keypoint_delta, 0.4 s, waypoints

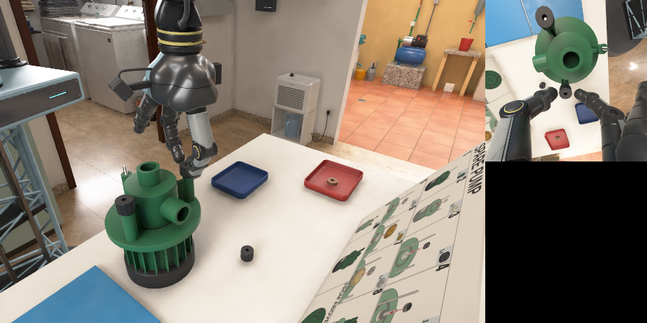R -88 257 443, -3 100 4, -61 -5 79, 30, tips 0 -28 175, 30 124 157, 0 26 178, -30 125 157. Base. Camera 467, 2 51 86, 100 -3 0

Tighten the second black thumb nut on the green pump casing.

R500500500496499505505500495t500503500i500500500m500496500r500500500 B500500500
